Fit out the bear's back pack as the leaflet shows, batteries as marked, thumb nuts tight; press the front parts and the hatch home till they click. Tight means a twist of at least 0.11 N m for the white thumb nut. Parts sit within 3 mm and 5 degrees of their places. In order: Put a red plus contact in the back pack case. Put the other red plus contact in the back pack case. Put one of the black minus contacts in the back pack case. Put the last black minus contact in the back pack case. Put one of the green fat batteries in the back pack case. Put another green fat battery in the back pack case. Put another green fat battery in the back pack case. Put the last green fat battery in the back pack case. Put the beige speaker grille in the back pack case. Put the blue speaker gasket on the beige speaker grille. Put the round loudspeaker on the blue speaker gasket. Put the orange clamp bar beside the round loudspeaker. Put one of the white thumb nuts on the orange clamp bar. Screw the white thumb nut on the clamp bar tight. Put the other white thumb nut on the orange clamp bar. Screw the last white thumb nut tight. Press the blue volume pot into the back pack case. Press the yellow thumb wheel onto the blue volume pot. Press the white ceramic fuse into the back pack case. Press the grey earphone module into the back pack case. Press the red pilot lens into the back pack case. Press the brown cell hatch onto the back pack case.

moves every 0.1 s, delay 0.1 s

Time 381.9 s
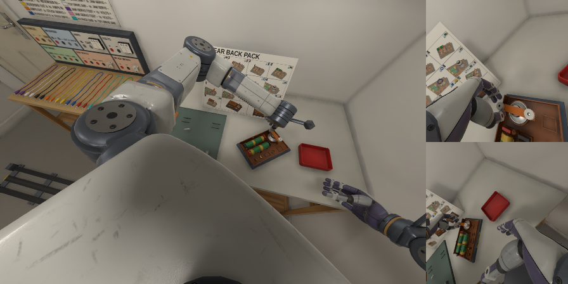C560 R595618278426541553566560546096t515488623i521606624m504606625r487607622l472604602e614569159 L571637352501600499468500405024t515473624i523434625m506434625r490460564l479461558e490562360 E547560

L500501499500445501500e539518478
L500501499500458501500
L500501499500478501500l500500501
hold
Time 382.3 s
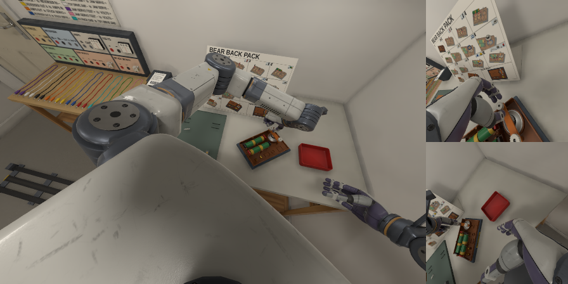C560 R595618278426541553566560546096t515488623i521606624m504606625r487607622l472604602e614569159 L571637352501600500539499408024t515473624i523434625m506434625r490460566l479461559e504569353 E547560

hold
L499501500t500495500i500504500m500505500
L500502500500501501500
L500502500i500504500m500505500
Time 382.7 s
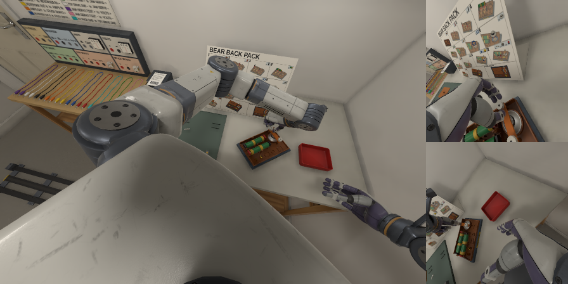C560 R595618278426541553566560546096t515488623i521606624m504606625r487607622l472604602e614569159 L571637352500600500544500410022t515472624i523435625m506435625r490460566l478461560e505570352 E547560

L500501500500501500500t500496500i500504500m500505500
L500501500500502500500t500496500i500504500m500505500
L500500500500503500500t500501500i500504500m500501500
L500500500500508500500i500504500
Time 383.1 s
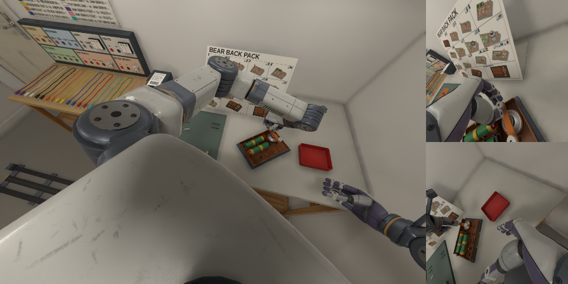C560 R595618278426541553566560546096t515488623i521606624m504606625r487607622l472604602e614569159 L571638352500600500543500409012t515468625i523440625m506441626r490460566l478461560e505570352 E547560

L500501500500517500500t500495499i500501500m500503499
L500500500500532500500t501488497i499503499m500506498r500499498l501499498e481488513
L500500500500544500500i499503498r500500497
L500500500500551500500t501488497i499505498m500506498r500500497l501500497e464482519
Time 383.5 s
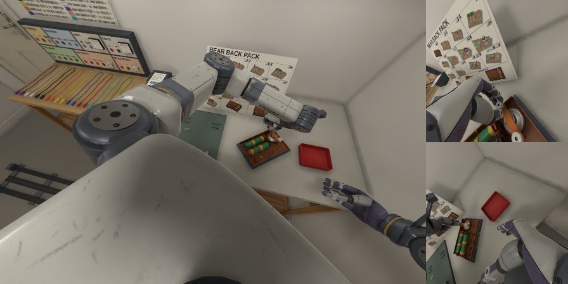C560 R595618278426541553566560546096t515488623i521606624m504606625r487607622l472604602e614569159 L571638352499600500519500402010t515467624i524441626m506442626r490460565l479461559e501568355 E547560

L500500500499552499500t500487496i499506498m500507497r500500497l501500497
L500499500499550499500t500485495i499506498r500500497e461483515
L500500500500548499500t500484494i499507497m499508496r500500497l500500498
L500499500500544500500t500483494r500500497l500500498
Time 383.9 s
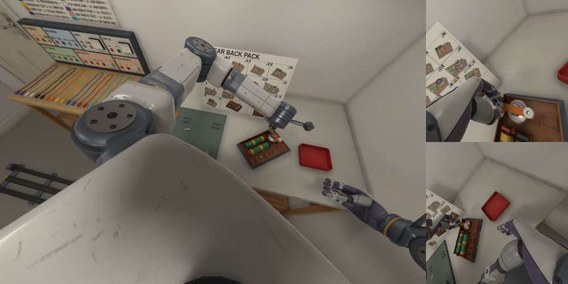C560 R595618278426541553566560546096t515488623i521606624m504606625r487607622l472604602e614569159 L571638352499600500450499413009t516466624i524442625m506442626r490460561l480461556e486561361 E547560

L500499500500540500500t499483494l500500498e478485506
L500499500499536499500t499484495r500499497l500499498
L500499500499532499500
L500499500499528499500
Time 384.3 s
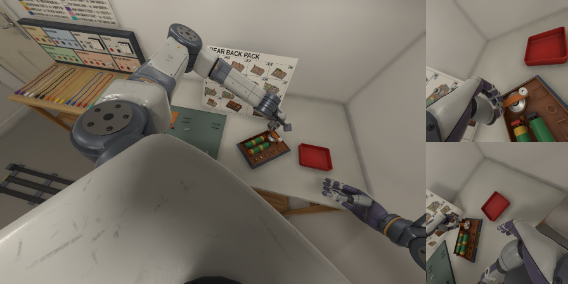C560 R595618278426541553566560546096t515488623i521606624m504606625r487607622l472604602e614569159 L570638352499600500410499456008t516465624i524442625m505442625r491460558l479460553e476555364 E547560

L501499500500524500500t498487495i499506498r499499499l500499499e502482501
L501499500500514500500t498490497i499504499m501507497
L501499500500505500500r499499499l500499499
Lt498489496m500506497r500498499
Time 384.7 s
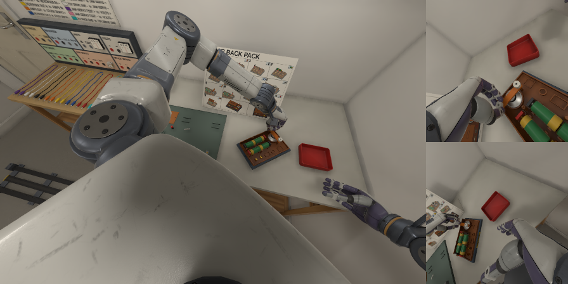C560 R595618278426541553566560546096t515488623i521606624m504606625r487607622l472604602e614569159 L570638352499600500401499487008t516466624i524442625m506442625r490459557l478459552e476549365 E547560

Lt498488496
hold
hold
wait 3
L501497500500499500500t499494498i499502499m500503498
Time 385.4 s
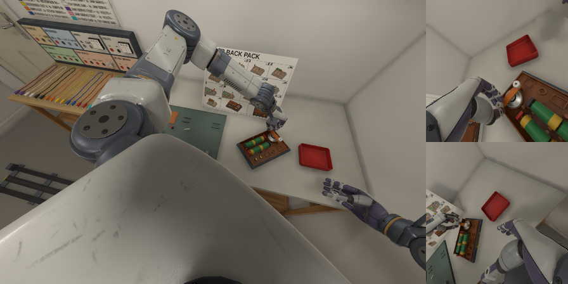C560 R595618278426541553566560546096t515488623i521606624m504606625r487607622l472604602e614569159 L570638352500600500401500487009t515466624i524442625m506442625r490457556l478458551e476549365 E547560

L501496500500497500500t500501500i500501500m500501500
L501497500500493500500t500502500i500498500m500498500
L500498500500488500500t500503500i500496500m500496500
L499500499500480500500t500505500i500492500m500492500r500501502l500501501
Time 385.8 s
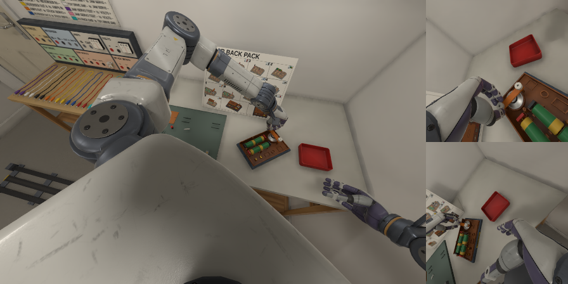C560 R595618278426541553566560546096t515488623i521606624m504606625r487607622l472604602e614569159 L571637352500600500402500480013t515469625i524441625m506441625r490457556l478458551e476550365 E547560

L500501500500473500500r500503503l500501504e502514499
L500501500500468500500t500502500r500501505l500501503
L501500500500465500500r500501503l501501505
L500500499501461500500m501500500r500500502l500500503e523513494
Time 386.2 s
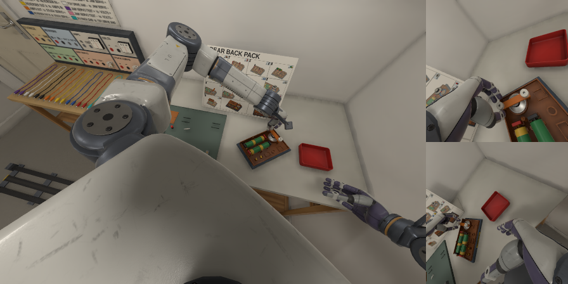C560 R595618278426541553566560546096t515488623i521606624m504606625r487607622l472604602e614569159 L571637352500600499417500444024t515473625i524434625m506434625r490459560l478460554e477555364 E547560

L500501500501458501500r500500502l500500503
L500501500500454501500r500500502e535513489
L500501500500452501500r500500502
L501500500500452501500r500500502l501500501e539514484
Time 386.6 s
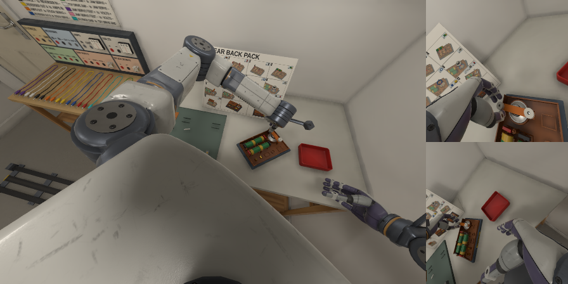C560 R595619278426541553566560546096t515488623i521606624m504606625r487607622l472604602e614569159 L571637352500600499465499406024t515473625i524434625m507434625r490459563l478460558e487562361 E547560

L500501499500452501500r500500502
L500501499500453501500r500500502l500501501
L499501499500458501500l500501501
L500500500500474501500r500501501e518506489
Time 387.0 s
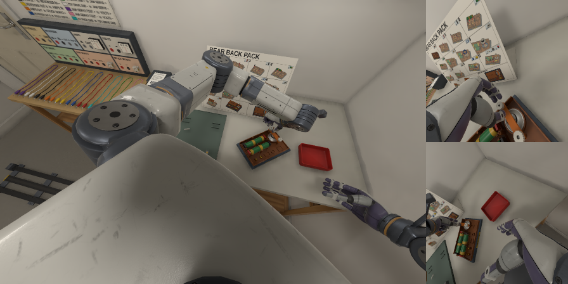C560 R595618278426541553566560546096t515488623i521606624m504606625r487607622l472604602e614569159 L571637352501600499530499405024t515473625i524434625m507434625r490459565l478461559e501568355 E547560

hold
L500500500
hold
hold
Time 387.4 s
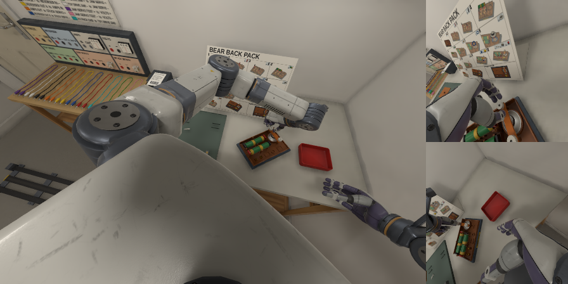C560 R595618278426541553566560546096t515488623i521606624m504606625r487607622l472604602e614569159 L571637352500600500544500410024t515473625i524434625m507434625r490460566l478461560e505569352 E547560

hold
hold
L500501501
hold
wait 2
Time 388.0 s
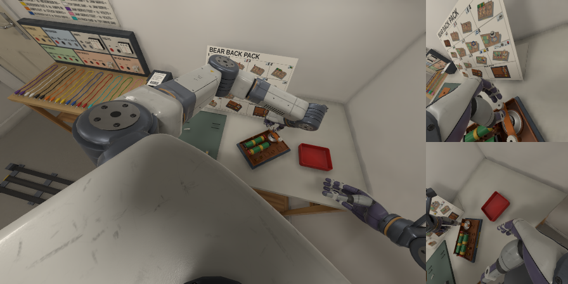C560 R595618278426541553566560546096t515488623i521606624m504606625r487607622l472604602e614569159 L571637352500600500544500410024t515473625i524434625m507434625r490460566l478461560e505569352 E547560

L500501500t500494500i500504501m500505500
L500502500
L500502500500501500500t500494500i500505500m500506500
Lt500495500i500507500m500506500
L499501500500501500500t500500499i500506500m500506500
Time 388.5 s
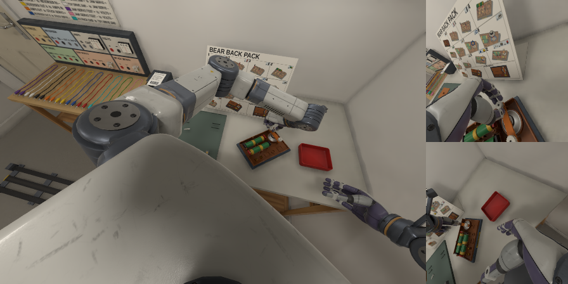C560 R595618278426541553566560546096t515488623i521606624m504606625r487607622l472604602e614569159 L571638352500600500543500410014t515468625i524439626m507439626r490460566l478461560e505570352 E547560

L500501500500503500500i500506499m500500499
L500501500500509500500t500494499i499503499m499503499
L500500499500517500500t501487497i499504498m499505497r500499499l501500498
L500500499500531500500t501484496i499506498m499508497r500500497
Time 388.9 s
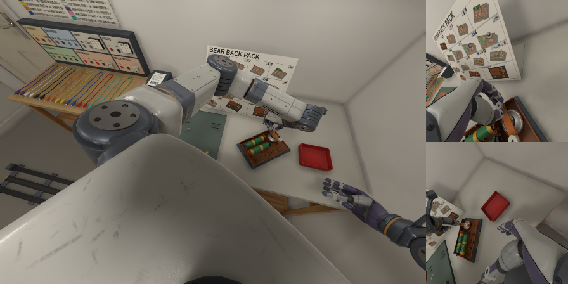C560 R595618278426541553566560546096t515488623i521606624m504606625r487607622l472604602e614569159 L571638352500600500535500406011t515468625i524443626m506441626r490460566l478461560e504569352 E547560

L500500500500544500500m500507497l501500497e472484517
L500500500500551500500i498507498r500500497
L500500500500552499500m500507497r500500497l501500497e463482517
L500500500499550499500t499484495i498507497m500508497r500500497
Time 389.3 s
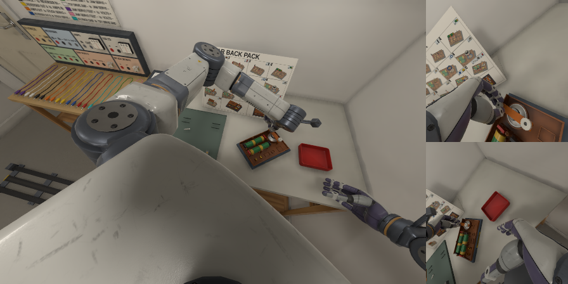C560 R595618278426541553566560546096t515488623i521606624m504606625r487607622l472604602e614569159 L571638352499600500474500403008t516466625i524443626m506442625r490460562l479461556e494564359 E547560

L500500500499548500500t500482494i498508497r500500497l500500498
L500500500500544500500m500509496r500500497l500500498e471487508
L500500500500540499500t499482493l500499498
L500500500499535499500r499499498e485485504
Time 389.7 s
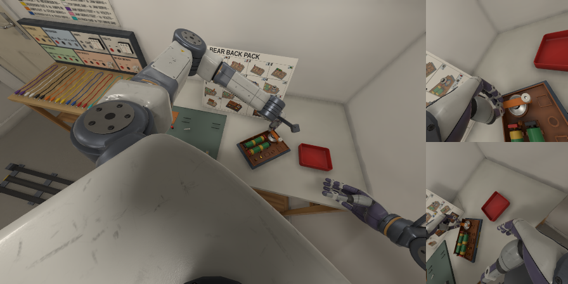C560 R595618278426541553566560546096t515488623i521606624m504606625r487607622l472604602e614569159 L571638352499600500420499440008t516465625i524443626m507442626r491460559l479461553e480558363 E547560

L500500500499531499500
L500500500499528500500t499485495i499507497m499508497l500499499
L500500500500524500500t499487496i499506498m499507497r500499499
L501499500500515500500l500499499
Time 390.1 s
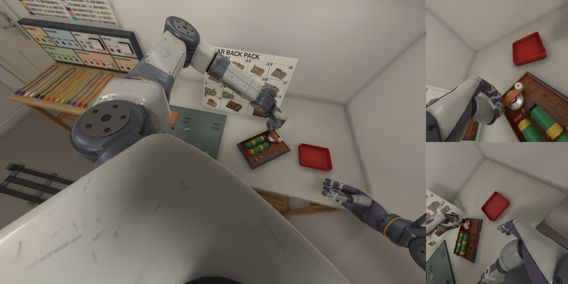C560 R595619278426541553566560546096t515488623i521606624m504606625r487607622l472604602e614569159 L570639351499600500402499479008t516465624i524444625m506441626r490459557l479459552e475552365 E547560

Lr500498499
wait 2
L500500500
Lt499490497i499504498m500505498
L500498500500498499500t500497499i500501499m500502499
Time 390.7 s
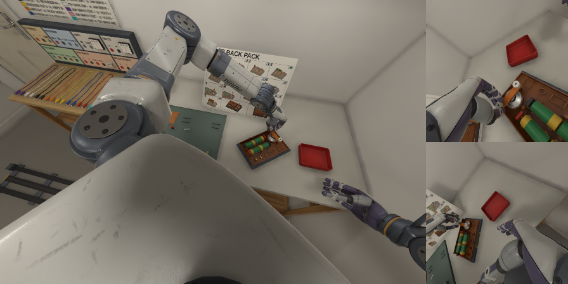C560 R595619278426541553566560546096t515488623i521606624m504606625r487607622l472604602e614569159 L571638351499600500401499487008t516466625i524444625m506442626r490457556l478459551e476550365 E547560

L500497500500496500500t500501500i500499500m500499500
L500498500500493500500t500503500i500497500m500497500
L501498500500489500500t500505500i500495500m500495500e499504500
L500499500500481500500t500507500i500490500m500493500r500500503l500500503
